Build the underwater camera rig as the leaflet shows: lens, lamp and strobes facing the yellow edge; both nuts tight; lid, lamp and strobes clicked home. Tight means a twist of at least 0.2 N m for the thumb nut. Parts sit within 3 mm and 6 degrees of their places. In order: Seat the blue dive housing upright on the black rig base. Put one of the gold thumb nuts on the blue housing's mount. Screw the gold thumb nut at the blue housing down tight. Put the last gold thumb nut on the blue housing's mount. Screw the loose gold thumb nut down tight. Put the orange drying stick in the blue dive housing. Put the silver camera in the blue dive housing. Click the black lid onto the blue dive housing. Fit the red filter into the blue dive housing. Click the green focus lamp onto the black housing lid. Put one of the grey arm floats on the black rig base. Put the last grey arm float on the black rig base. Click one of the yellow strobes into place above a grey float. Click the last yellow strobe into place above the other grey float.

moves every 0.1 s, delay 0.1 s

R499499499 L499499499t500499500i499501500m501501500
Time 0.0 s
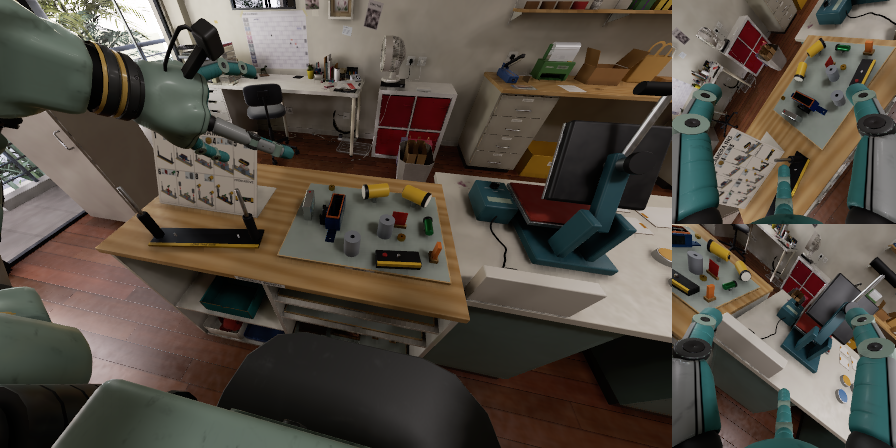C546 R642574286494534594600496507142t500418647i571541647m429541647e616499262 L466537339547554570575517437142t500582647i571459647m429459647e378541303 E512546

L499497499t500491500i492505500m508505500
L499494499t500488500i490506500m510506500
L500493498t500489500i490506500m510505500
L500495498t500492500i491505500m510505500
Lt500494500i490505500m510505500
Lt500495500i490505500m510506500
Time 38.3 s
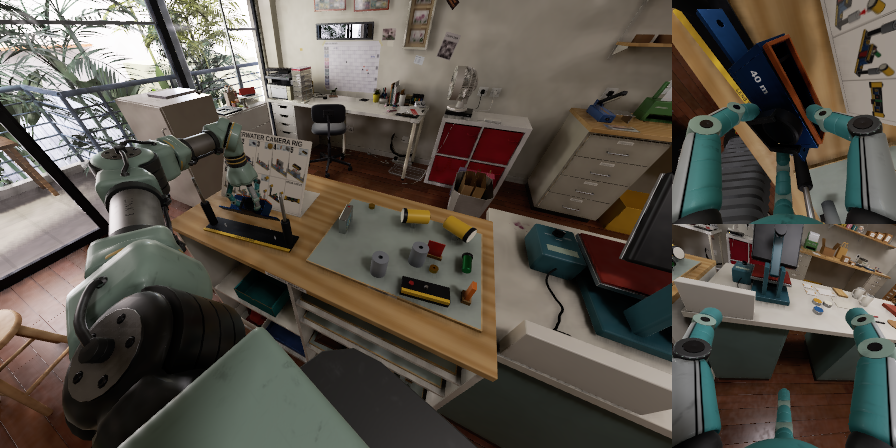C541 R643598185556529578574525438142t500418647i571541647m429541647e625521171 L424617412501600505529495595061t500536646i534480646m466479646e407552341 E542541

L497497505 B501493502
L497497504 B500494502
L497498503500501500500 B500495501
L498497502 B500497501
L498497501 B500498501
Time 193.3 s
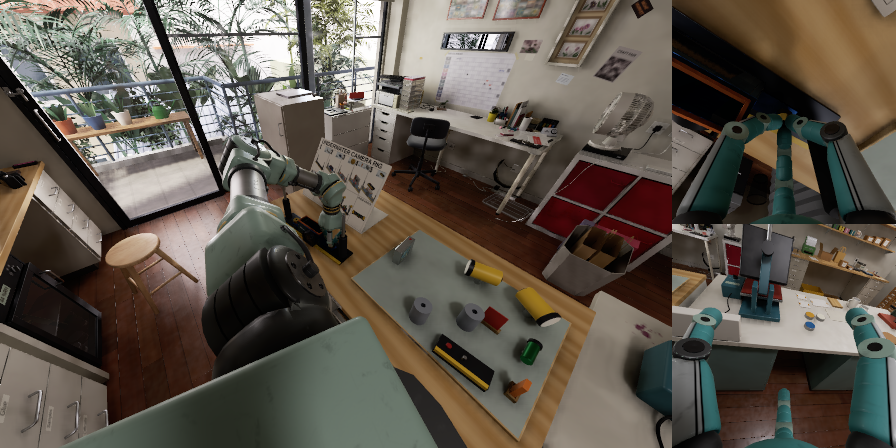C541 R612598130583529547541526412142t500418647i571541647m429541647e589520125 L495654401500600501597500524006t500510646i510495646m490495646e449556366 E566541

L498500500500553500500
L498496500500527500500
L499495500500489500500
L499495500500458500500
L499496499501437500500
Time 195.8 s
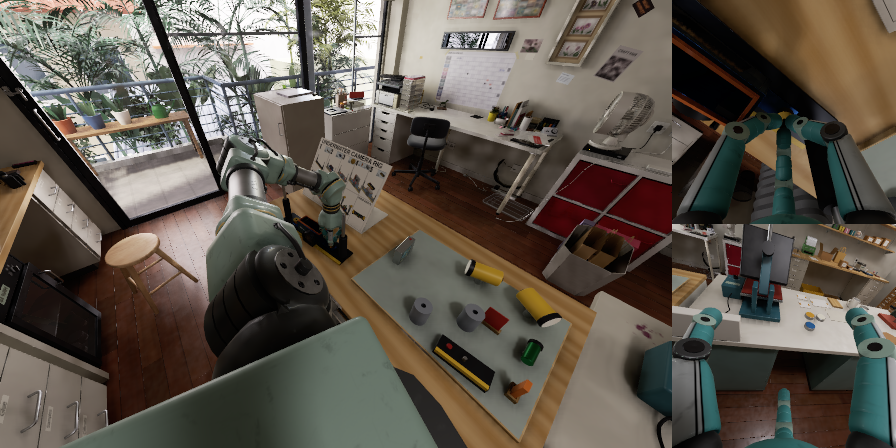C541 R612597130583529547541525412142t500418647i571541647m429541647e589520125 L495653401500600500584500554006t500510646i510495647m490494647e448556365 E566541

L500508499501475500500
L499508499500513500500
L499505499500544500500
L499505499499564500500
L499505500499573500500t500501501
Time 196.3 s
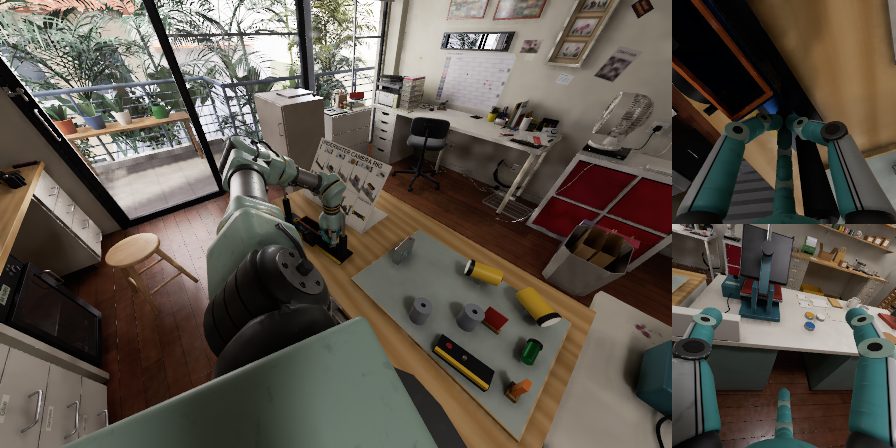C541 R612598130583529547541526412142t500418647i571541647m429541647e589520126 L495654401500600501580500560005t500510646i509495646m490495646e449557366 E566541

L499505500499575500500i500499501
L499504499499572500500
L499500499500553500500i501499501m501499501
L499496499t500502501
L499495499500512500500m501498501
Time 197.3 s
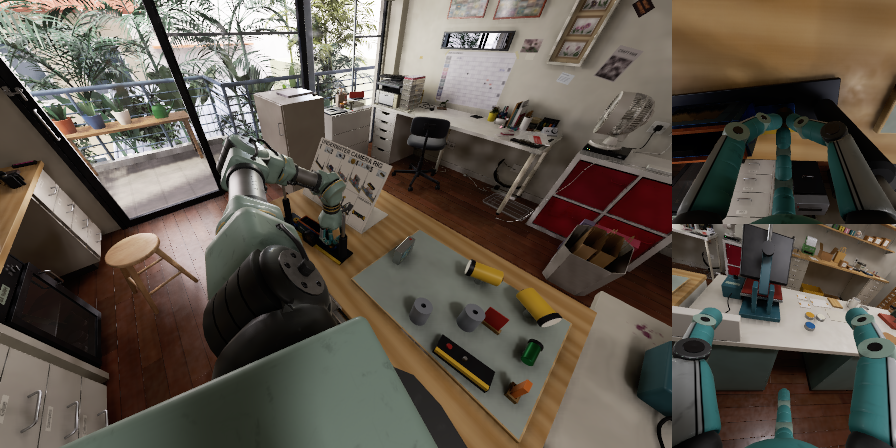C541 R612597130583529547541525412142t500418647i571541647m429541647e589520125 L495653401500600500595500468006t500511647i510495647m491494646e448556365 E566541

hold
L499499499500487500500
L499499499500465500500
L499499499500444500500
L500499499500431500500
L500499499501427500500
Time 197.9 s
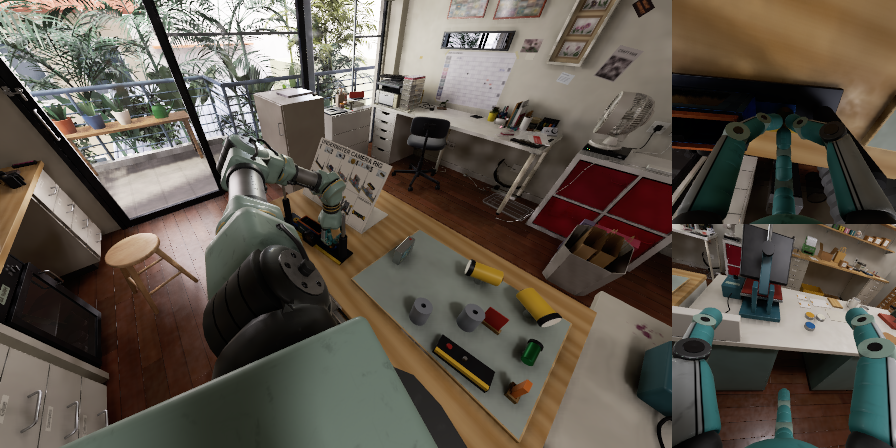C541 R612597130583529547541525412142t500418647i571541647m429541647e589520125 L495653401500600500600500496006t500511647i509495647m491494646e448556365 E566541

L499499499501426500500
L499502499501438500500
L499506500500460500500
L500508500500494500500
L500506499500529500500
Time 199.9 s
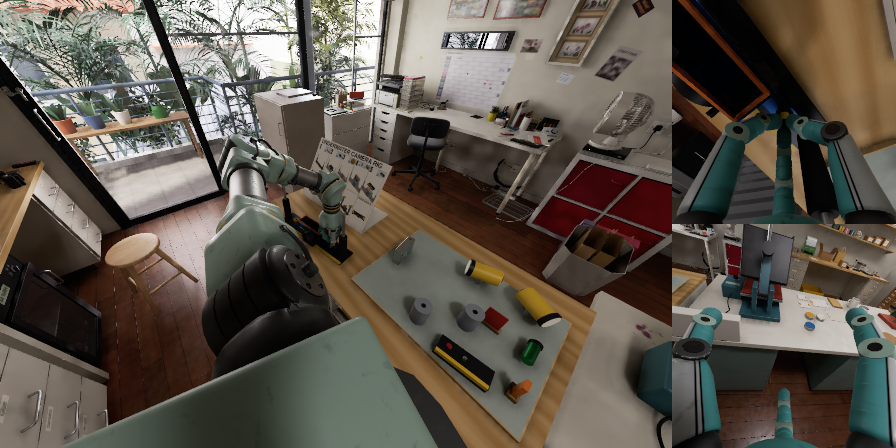C541 R612597130583529547541525412142t500418647i571541647m429541647e589520125 L495653401499600500572500569006t500511647i510494647m490495647e449556365 E566541

L499506499500529500500
L499505499500556500500
L499505499500570500500
L499505499499575500500
L499505499499576500500m500499500
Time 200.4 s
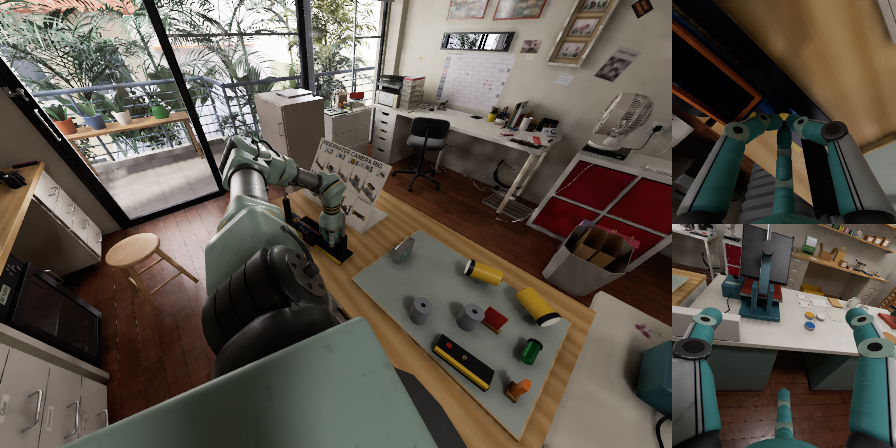C541 R612598130583529547541526412142t500418647i571541647m429541647e589520126 L495654402500600501590500543006t500512647i509495647m491495646e449556366 E566541

L499503499499563500500t500499500
L499498499500541500500i501500500
L499496499500508500500
L498495499500473500500
L498495500500446500500
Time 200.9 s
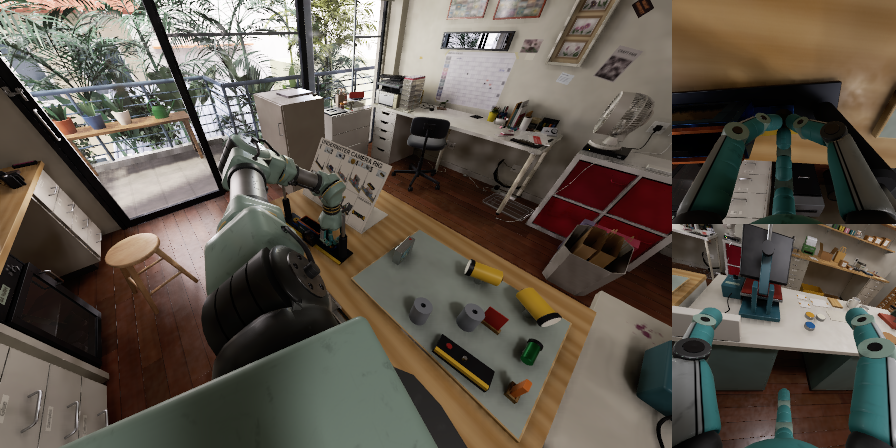C541 R612597130583529547541525412142t500418647i571541647m429541647e589520125 L495654401500600501596500471006t500511647i510494646m491494646e449556365 E566541

L499497499500432500500
L499498499500427500500
L500499499500426500500
L499501500500438500500
L500506500500460500500
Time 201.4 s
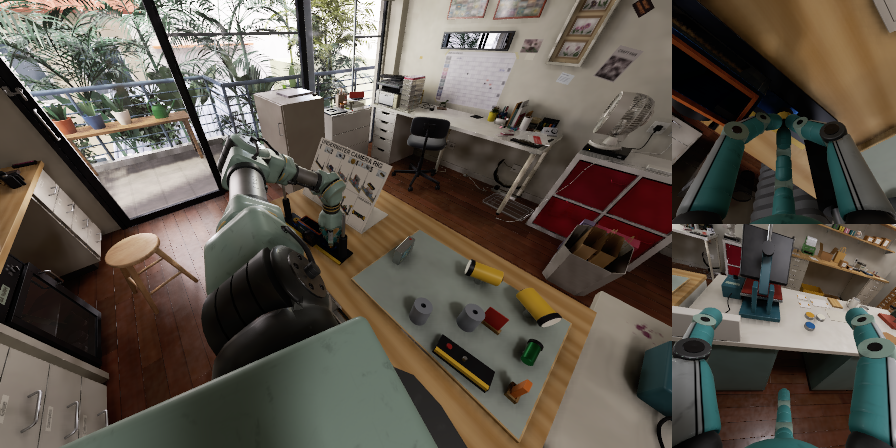C541 R612597130583529547541525412142t500418647i571541647m429541647e589520125 L495653401500600500584500554006t500511647i510494646m491494646e449556365 E566541

L499508499500494500500
L499506499500529500500
L499505498500555500500t500501500m500501500
L499505498500569501500
L499505498500575501500t500501501i500500501
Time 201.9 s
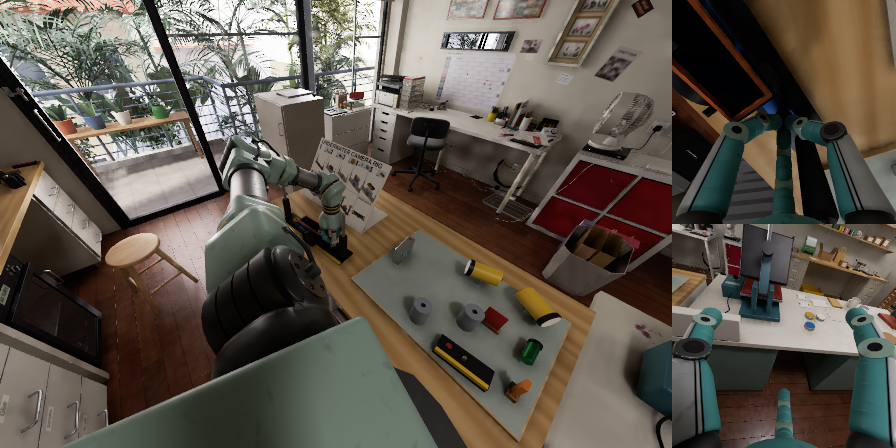C541 R612598130583529547541526412142t500418647i571541647m429541647e589520125 L495654402500600501580500560005t500510646i510494646m490494646e449556366 E566541

L499505499499576501500t500502501m500500501
L498502499499564500500
L498498499499541500500m500499501
L498496499499508500500
L499495499500473500500
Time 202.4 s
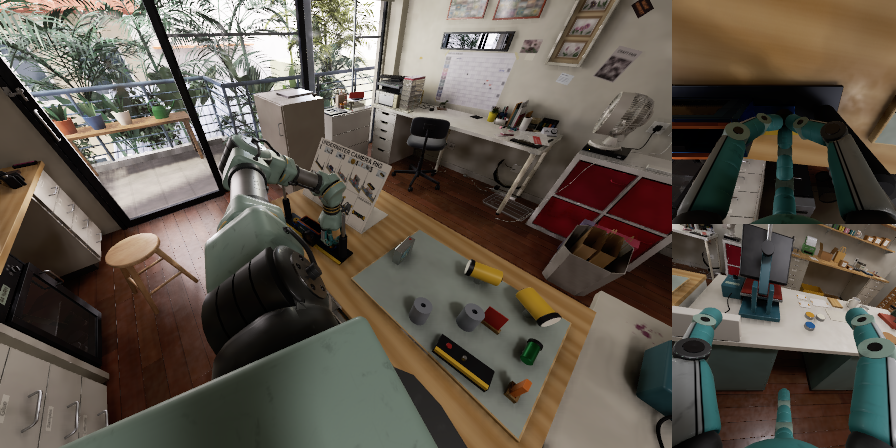C541 R612598130583529547541525412142t500418647i571541647m429541647e589520125 L495654401500600501596500474005t500511646i509495647m491496646e449556366 E566541

L499496499500446500500i501500500
L499497499501432500500t500499500
L499498499500427500500
L499498499500426500500
L499501499500438500500
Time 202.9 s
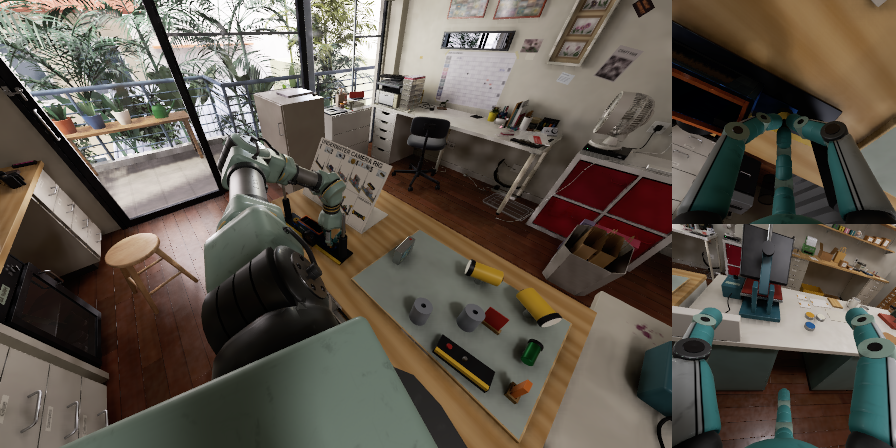C541 R612597130583529547541525412142t500418647i571541647m429541647e589520125 L495654401500600500593500536006t500511647i510495647m491495647e449555365 E566541

L499506499500460500500
L500508500500494500500
L499506499500529500500
L499505499500555500500
L499505499500570500500
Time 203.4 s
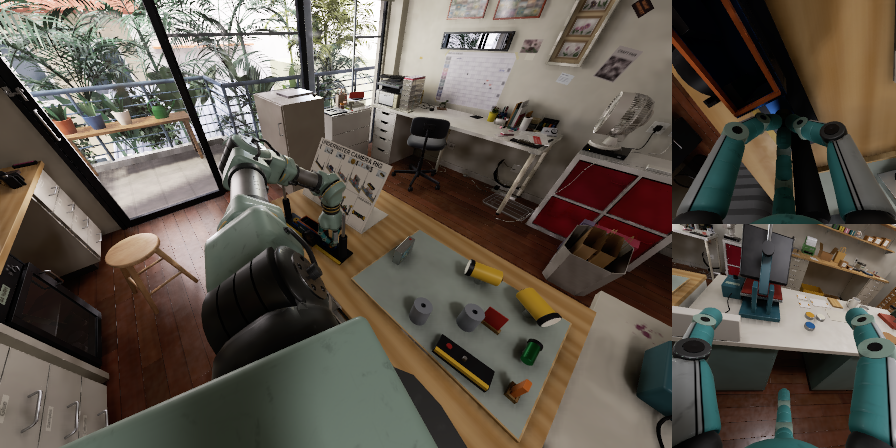C541 R612597130583529547541525412142t500418647i571541647m429541647e589520125 L495654401500600500569500573006t500510647i510494647m491494647e449556366 E566541

L499505499500575500500
L499505499500576500500t500501500
L499503499499564500500
L499498499499541501500
Re501499501 L499496500m499499500e497502499
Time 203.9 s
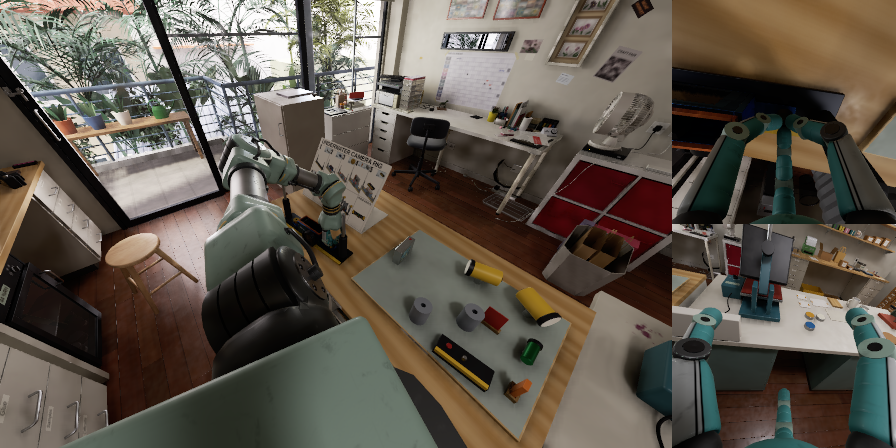C541 R612598130583529547541526412142t500418647i571541647m429541647e589520125 L495654401500600501599500485005t500511646i509494646m491495646e449556366 E566541

L499495500500507500500
hold
hold
hold
Lm501500500
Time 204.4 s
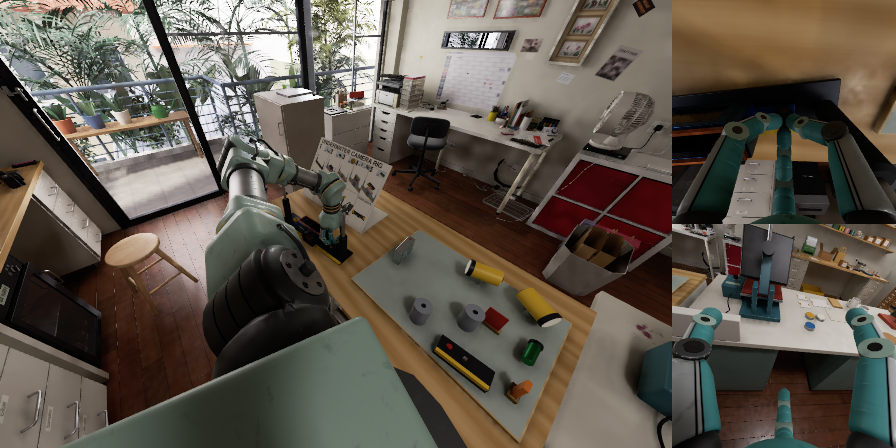C541 R612597130583529547541525412142t500418647i571541647m429541647e589519125 L495654401500600500595500468007t500511646i510495647m490494646e448556365 E566541

L499499499
hold
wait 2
L499499499500477500500
L499499499500454500500
L500499499500434500500
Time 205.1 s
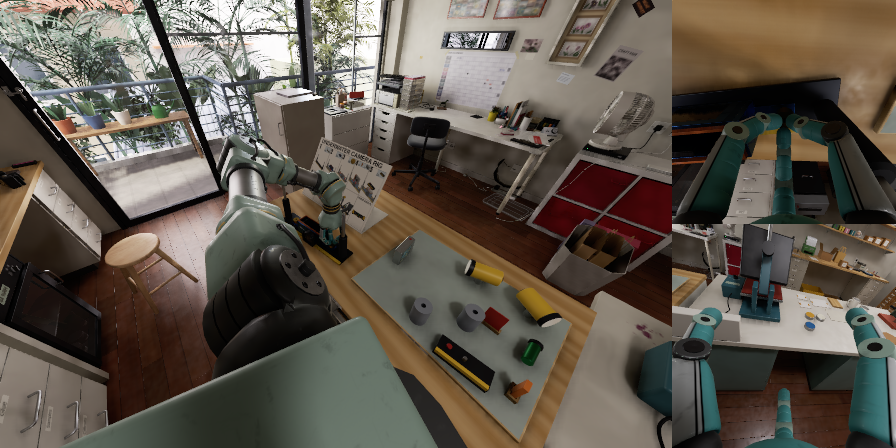C541 R612597130583529547541525412142t500418647i571541647m429541647e589519125 L495654401500600500596500471006t500511646i510495647m491494646e448556365 E566541

L500499499501427500500
L500498499501426500500
L500499499501429500500
L499503500500449500500
L499508500500475500500
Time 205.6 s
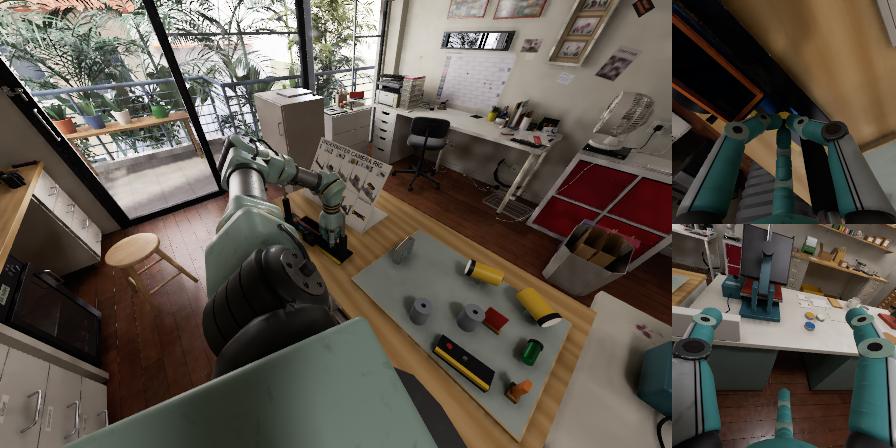C541 R612597130583529547541525412142t500418647i571541647m429541647e589519125 L495654401500600500578500562006t500511646i510495647m491494646e448556365 E566541

L499508500500512500500
L500505499500543500500
L500505499500564500500
L500505499499573500500t500499500m500499501
L499505499499576500500
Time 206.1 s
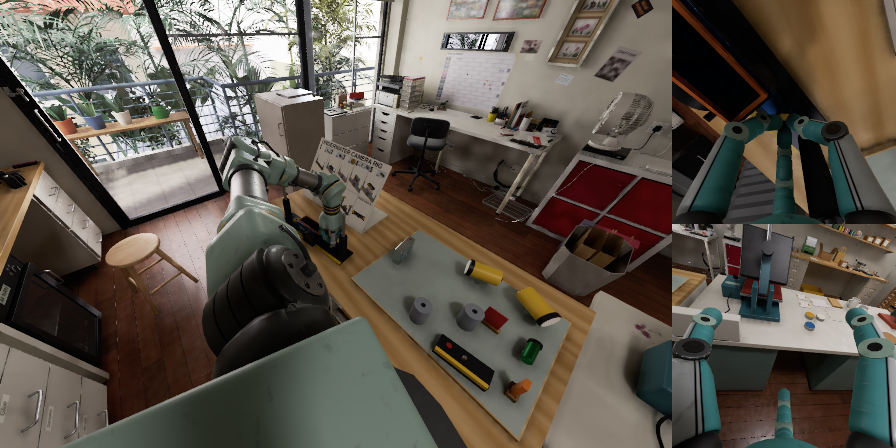C541 R612598130583529547541526412142t500418647i571541647m429541647e589520126 L495655402500600501585500553006t500512647i509494646m491495646e449557366 E566541

L499504499499572500500
L499500499499553500500m499498501
L499496500500526500500
L499495500500489500500
L499495500500458500500i502501501m499498501
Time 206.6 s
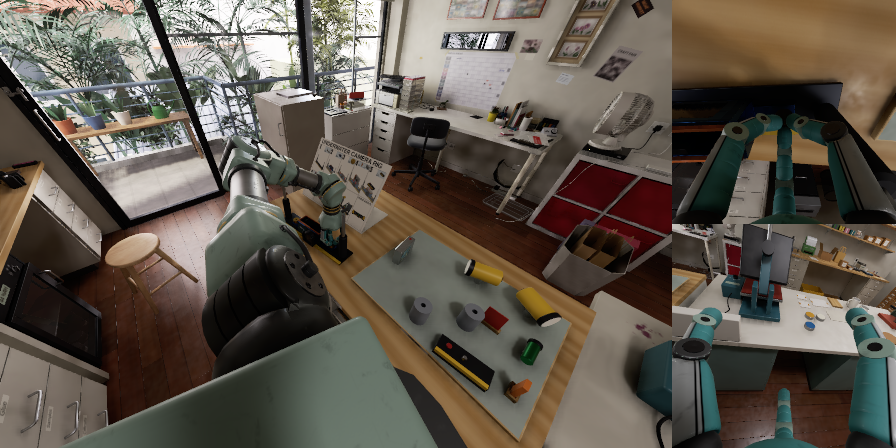C541 R612597130583529547541525412142t500418647i571541647m429541647e589520125 L495654401500600500596500472006t500512647i509494646m491495646e449556366 E566541

L499496499500437500500i501500500m500500501
L499497499500429500500i499500500m500501500
L499498499501426500500i499500500
L499499499501430500500
L499504499501449500500
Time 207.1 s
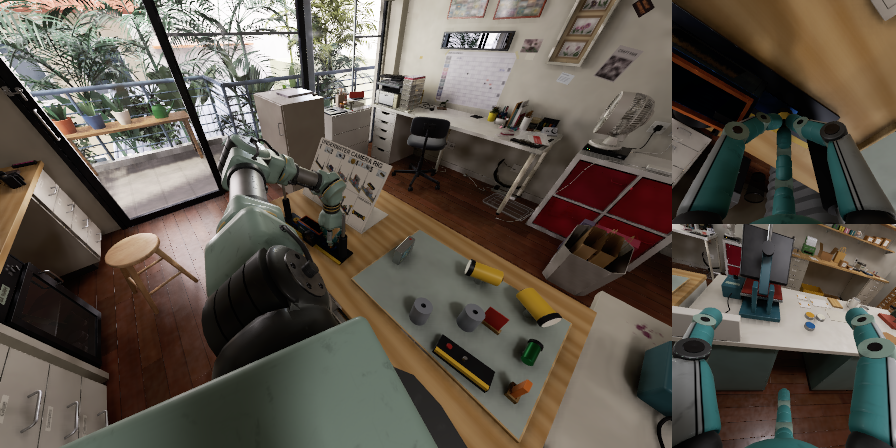C541 R612597130583529547541525412142t500418647i571541647m429541647e589519125 L495653401500600500589500546006t500511647i510495647m490495647e449556365 E566541

L499508499500475500500
L499508499500512500500
L499506499500543500500
L500505499499564500500m500499500
L500505499499573500500
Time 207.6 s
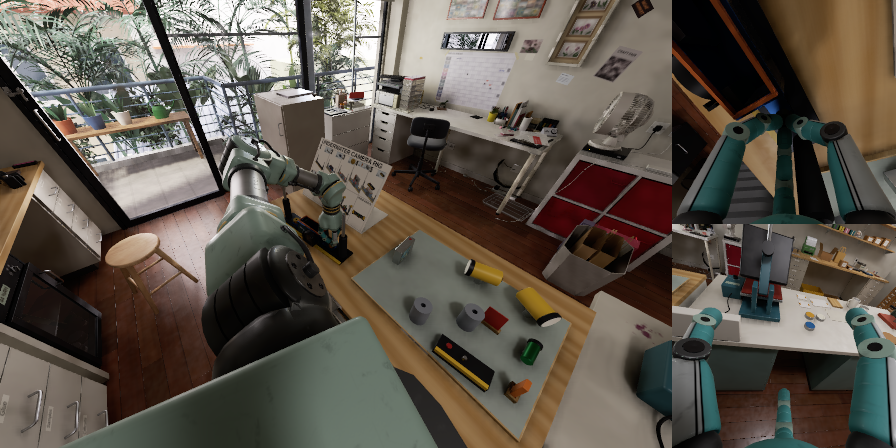C541 R612597130583529547541526412142t500418647i571541647m429541647e589520125 L495654402500600501574500568005t500511647i509495647m490495646e449556366 E566541

L499505499499576500500
L499505499499573500500t500501500i501500500
L499500499499553500500
L499496499499526501500i502500500
L499495499500489500500t500501501
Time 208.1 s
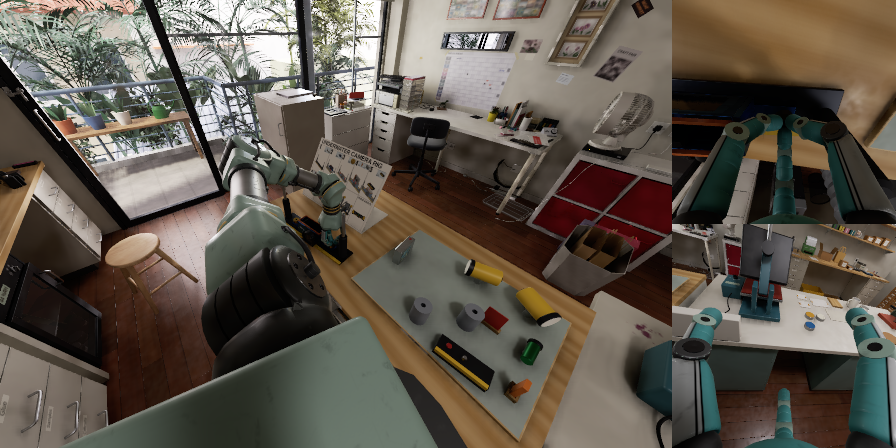C541 R612597130583529547541525412142t500418647i571541647m429541647e589520125 L495655402500600501598500478005t500511646i509494646m490495646e449556366 E566541

L499495499500458500500
L499497499501437500500i500500501
L499498499501429500500t500499500i499500500
L499498499501426500500
L499499499500430500500
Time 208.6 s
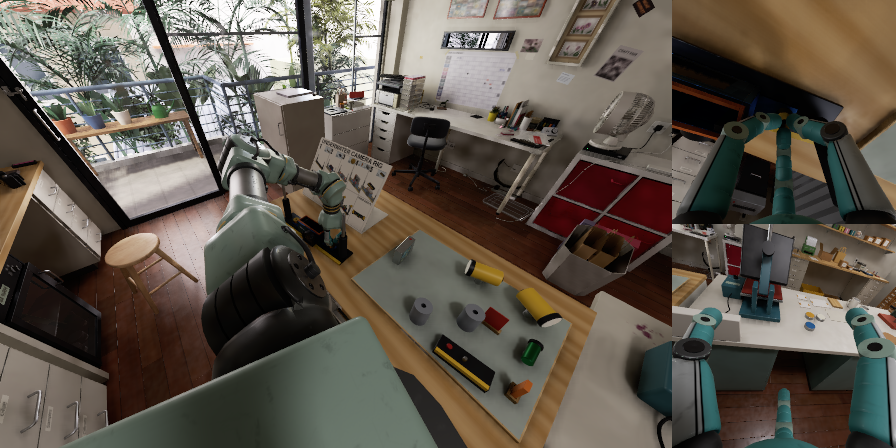C541 R612597130583529547541525412142t500418647i571541647m429541647e589519125 L495654401500600500596500526007t500512647i510494647m490494646e449556365 E566541

L499503499500448500500
L499508499500475500500
L499508499500513500500
L499505499500544500500t500501500
L499505499499564500500m500501500
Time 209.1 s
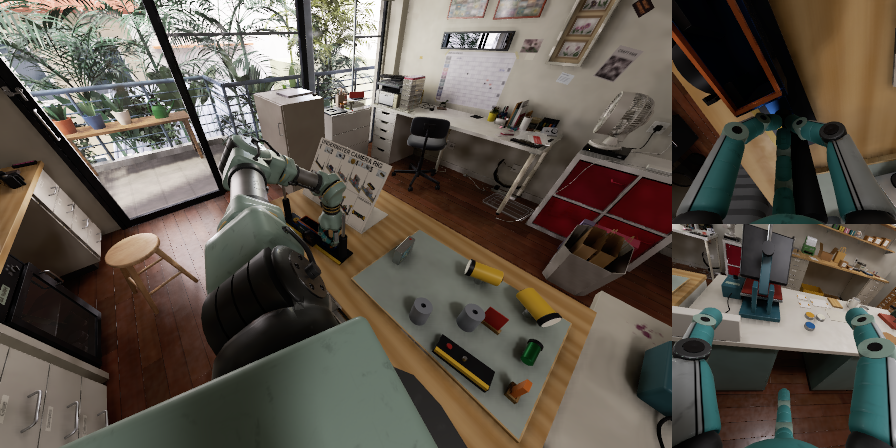C541 R612597130583529547541525412142t500418647i571541647m429541647e589520125 L495654401500600501564500577005t500510646i509494646m490494646e449556366 E566541

L499505499499572501500
L499505499499575501500t500502501
L499504499500572500500i501500501m501500501
L498500499499553500500
L498496499500527500500
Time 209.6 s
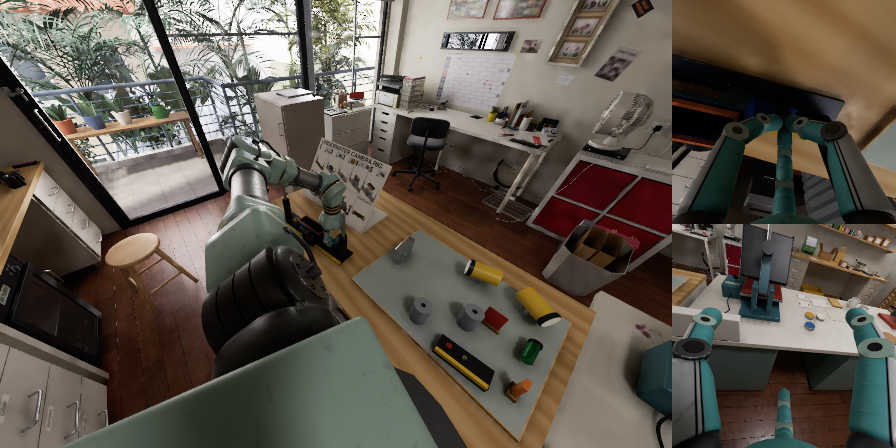C541 R612597130583529547541526412142t500418647i571541647m429541647e589520125 L495655402500600501600500494005t500510646i509494646m490495646e449556366 E566541

L499496500500489500500
L499496500500458500500m500498500
L499497499500437500500t500499500m500499500
L499497499500429500500
L499498499501427500500
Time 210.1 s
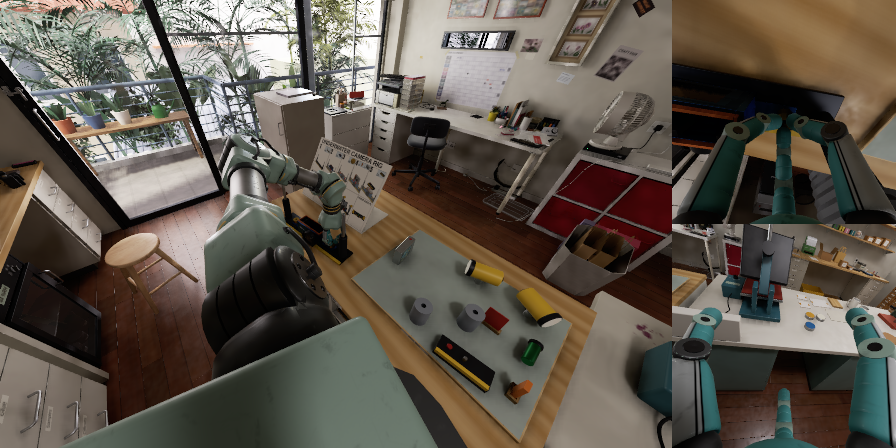C541 R612597130583529547541525412142t500418647i571541647m429541647e589519125 L495654401500600500600500507006t500512647i510494647m491494647e449556365 E566541

L499499499501430500500
L499504499500449500500
L499507499500475500500
L499507499500512500500
L499506499500543500500m499501500
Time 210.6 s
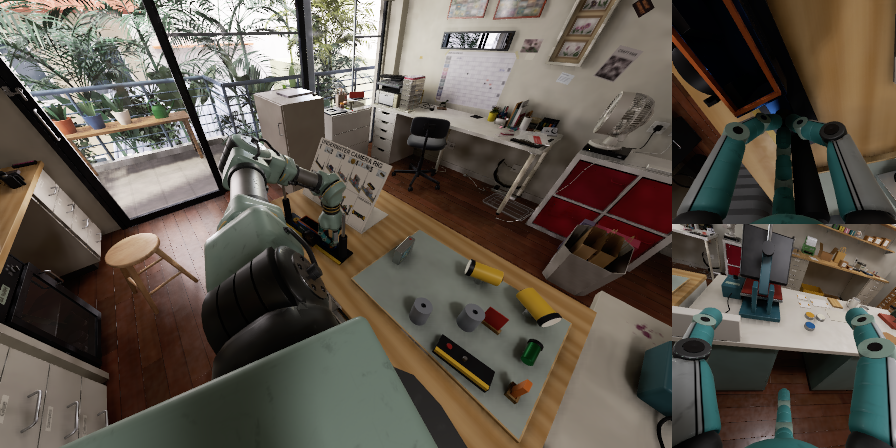C541 R612597130583529547541525412142t500418647i571541647m429541647e589520125 L495654401500600500562500578006t500511647i510494647m491494647e449556366 E566541

L499506499500564500500
L499506499499573500500
L499506499499576501500t500501500i501500500
L499505499499572501500
L499501499499553500500i501501500
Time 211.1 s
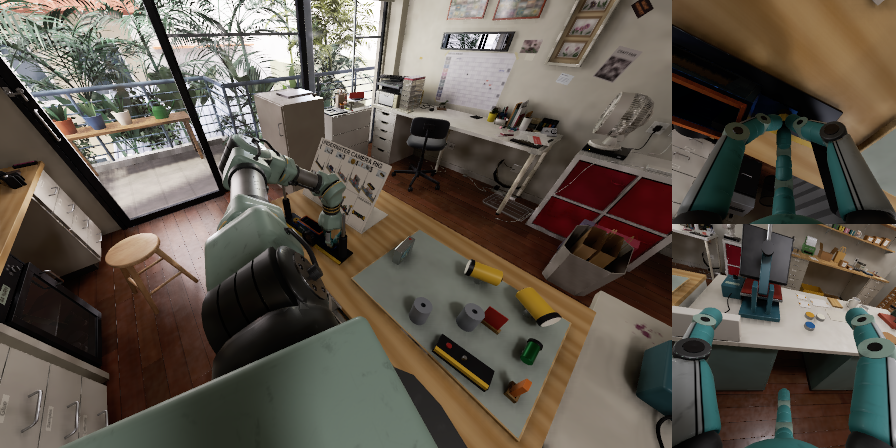C541 R612598130583529547541526412142t500418647i571541647m429541647e589520126 L495654402500600501599500514006t500511647i509494647m490494647e449556366 E566541

Re500500500 L499497499500527500500e497502499
L499496499500489500500
L499496499500458500500
L499496499500437500500
L499497499500429500500
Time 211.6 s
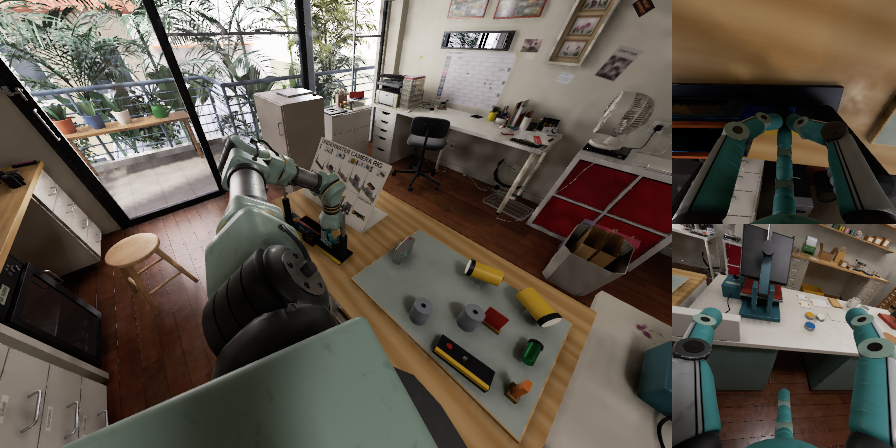C541 R612597130583529547541525412142t500418647i571541647m429541647e589519125 L495654401500600500599500487006t500511647i510495646m490495647e448556365 E566541

L499498499501426500500
L499499499501429500500
L499504499500448500500
L500507500500475500500
L500507499500513500500
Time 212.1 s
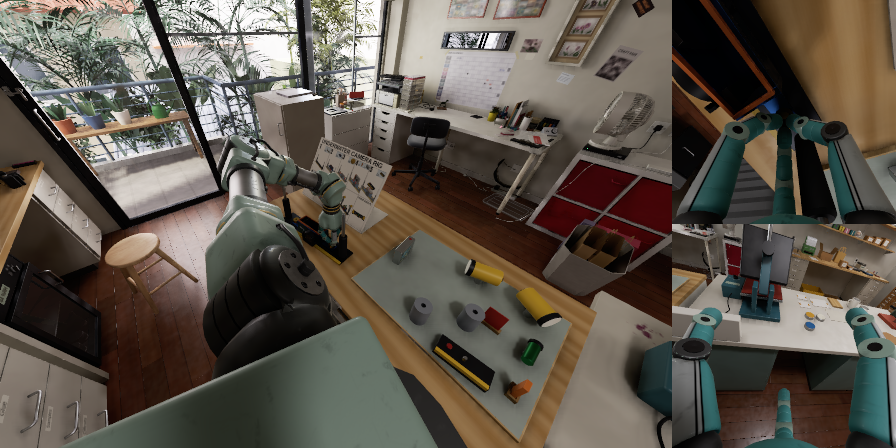C541 R612597130583529547541525412142t500418647i571541647m429541647e589519125 L495654401500600500567500574006t500511647i510495646m490495647e448556365 E566541

L500506499500544500500i500499500
L499505499500564500500
L499505499499573500500m500499500
L499505499499575501500
L499504499499572501500t500500501m500499501
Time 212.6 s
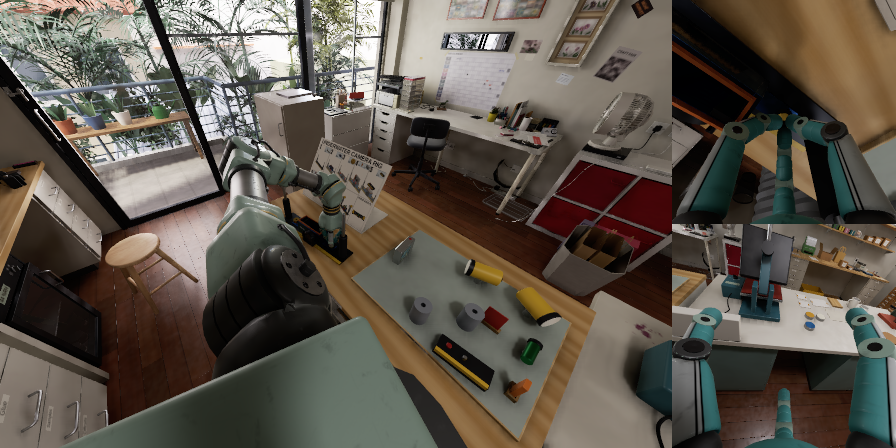C541 R612597130583529547541526412142t500418647i571541647m429541647e589519126 L495655402500600501594500535005t500511646i509494646m490495646e449557366 E566541

L499500499499553500500i501500501
L498496499500531500500t500501501
L498496499
L498496500500504500500
hold
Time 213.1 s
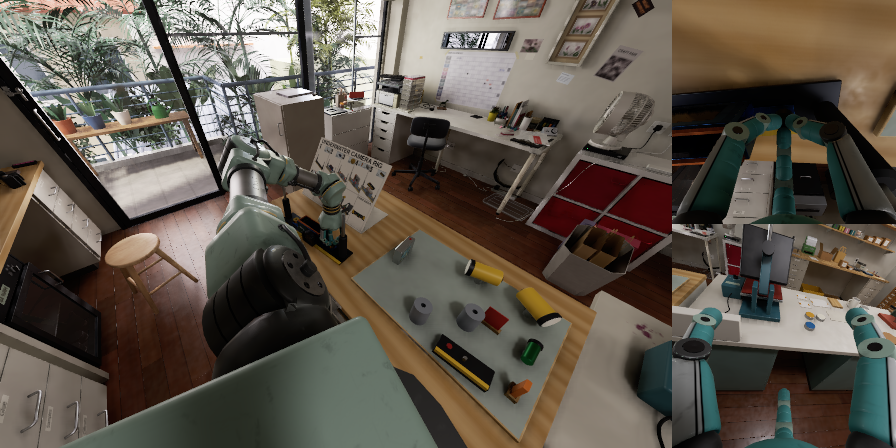C541 R612597130583529547541525412142t500418647i571541647m429541647e589519125 L495654401500600501595500469006t500511647i510494647m490494647e449556365 E566541

L499497499
hold
hold
L500499500500477500500
L499499500500454500500
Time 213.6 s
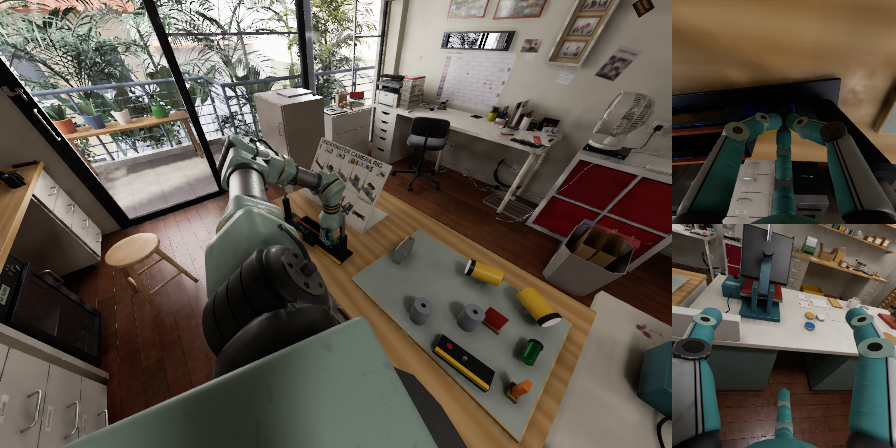C541 R612597130583529547541525412142t500418647i571541647m429541647e589519125 L495654401500600500595500468007t500511647i510494647m490494647e448556365 E566541

L499499500500434500500
L499499499501428500500
L500498499501426500500
L500499499501429500500
L499503499500448500500
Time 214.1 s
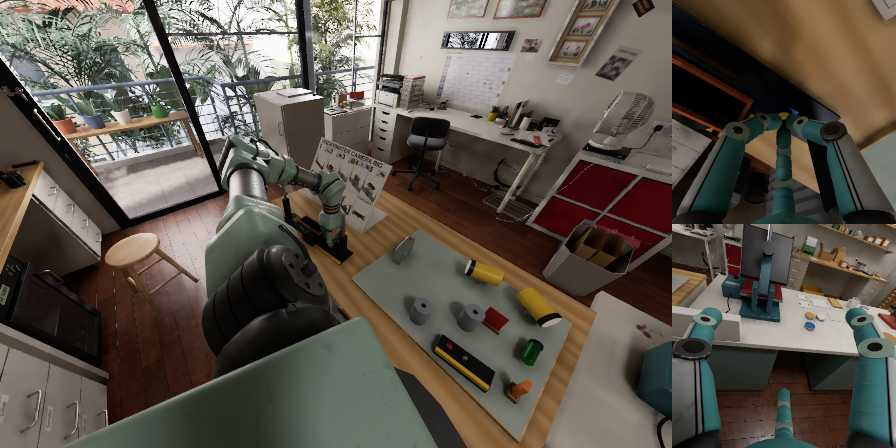C541 R612597130583529547541525412142t500418647i571541647m429541647e589519125 L495654401500600500589500545006t500511647i510494647m490494647e449556365 E566541

L499508499500475500500
L499508499500513500500
L499506499500544500500m500501500
L499506499500564500500
L499506499499573501500i500501500
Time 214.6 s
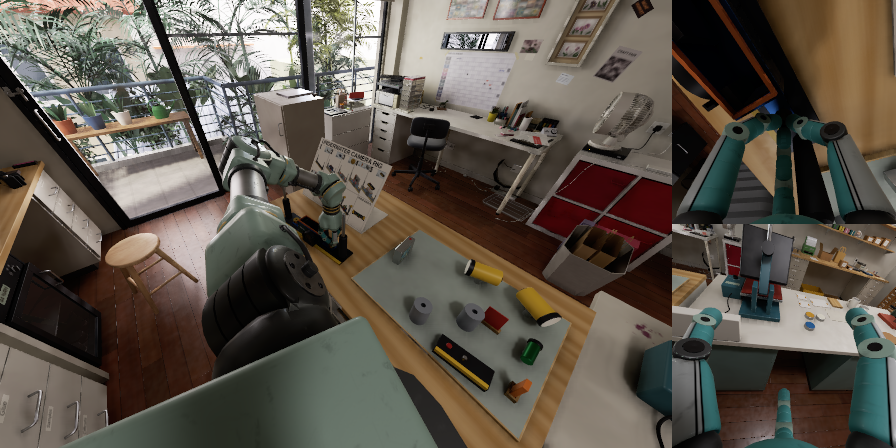C541 R612597130583529547541526412142t500418647i571541647m429541647e589519126 L495654402500600501574500567006t500511647i509494647m490494647e449557366 E566541

L499506499499575501500
L499505499499572501500
L499501499499553500500t500501500
L498496499i501501500
Li502501500m501498500
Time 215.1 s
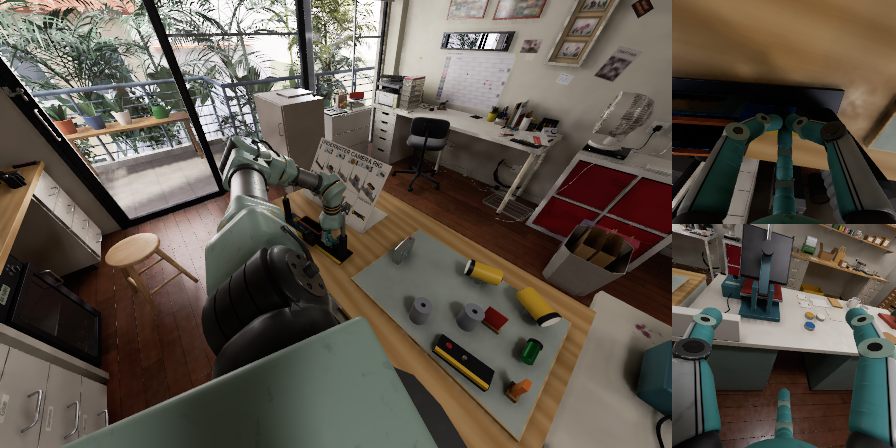C541 R612597130583529547541526412142t500418647i571541647m429541647e589519125 L495655401500600501598501478005t500510646i509494647m490496646e449557366 E566541

L499495499500504500500m500498500
Li500499500m500499500
hold
hold
hold
